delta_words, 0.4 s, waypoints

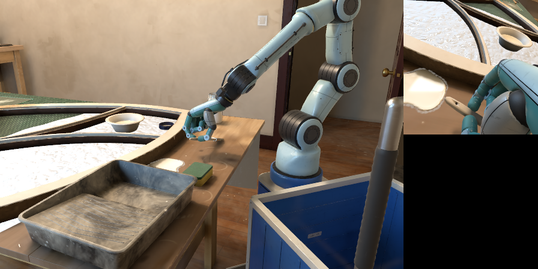R -18 418 1086, -16 95 -26, -86 0 51, 2, tips 20 40 128, 22 67 129, 8 53 75, -12 51 67, -26 50 60. Camera 1251, 0 34 94, 100 0 0

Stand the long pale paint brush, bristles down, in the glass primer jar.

R left 8 up 75 away 56 tipnear 20 cw 14 tipleft 15 close 2t502511495i502490495m500500500r500500500l501499500
